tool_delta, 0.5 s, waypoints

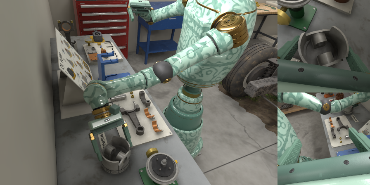R 47 280 953, 25 40 -88, -95 -6 -30, 110. L -39 539 346, 38 68 -63, -86 0 -52, 101. Base. Camera 612, 5 63 78, 100 -8 0

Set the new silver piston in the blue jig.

R500499499500500500500 L532489454478501520490
